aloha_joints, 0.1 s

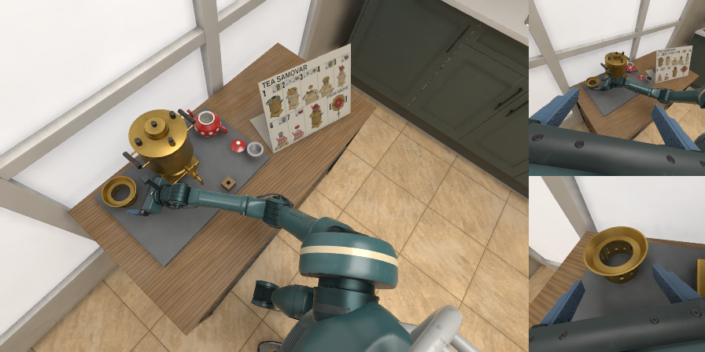R joints 23 27 -11 73 -156 37 6, 649 -368 72, 83 -2 -55, -3 -100 0, 103. L joints 89 41 -38 117 -76 75 5, 378 44 572, 29 -83 -48, -96 -26 -12, 110. Torso joints 405. Base. Camera 240 -121 971, -1 -41 -91, -98 -16 8
[1.557, 0.711, -0.659, 2.038, -1.334, 1.309, 0.079, 1.00, 0.394, 0.466, -0.193, 1.282, -2.724, 0.638, 0.104, 0.93, 0.405, 0.000, 0.000, 0.000]

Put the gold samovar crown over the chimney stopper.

[1.557, 0.711, -0.659, 2.038, -1.333, 1.309, 0.079, 1.00, 0.405, 0.461, -0.197, 1.244, -2.716, 0.611, 0.093, 0.93, 0.405, 0.000, 0.000, 0.000]
